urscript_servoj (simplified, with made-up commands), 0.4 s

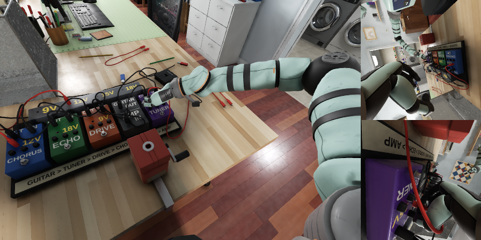R joints 91 70 -94 99 -15 16 24, 609 -138 78, 77 28 -57, -36 93 -1, 0, tips 13 31 89, 16 50 92, 5 38 53. L joints 135 113 -115 89 -47 84 24, 497 426 300, 73 -23 -64, 29 96 -1, 20, tips 13 -17 91, 14 -62 92, 5 -37 62. Torso joints 164. Base. Head -24 38. Camera 189 -34 482, 55 -33 -77, -40 -91 10
right: servoj([1.5825, 1.2297, -1.6422, 1.7306, -0.2673, 0.2875, 0.4195])
right: rq_move(255)
right: set_thumb([0.013, 0.031, 0.089])
right: set_index([0.016, 0.050, 0.092])
right: set_middle([0.005, 0.038, 0.053])
left: servoj([2.3523, 1.9807, -2.0060, 1.5505, -0.8206, 1.4707, 0.4187])
left: rq_move(192)
left: set_thumb([0.013, -0.017, 0.091])
left: set_index([0.014, -0.062, 0.092])
left: set_middle([0.005, -0.037, 0.062])
set_torso([0.164])
set_base([0.000, 0.000, 0.0000])
set_head([-0.4264, 0.6676])

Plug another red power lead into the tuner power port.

right: servoj([1.5527, 1.2134, -1.6257, 1.7051, -0.2696, 0.2959, 0.3984])
right: set_thumb([0.018, 0.055, 0.073])
right: set_index([0.021, 0.027, 0.073])
right: set_middle([0.005, 0.038, 0.054])
left: servoj([2.3524, 1.9768, -2.0060, 1.5488, -0.8194, 1.4693, 0.4202])
left: rq_move(193)
left: set_middle([0.005, -0.037, 0.063])
set_base([0.000, 0.000, 0.0002])
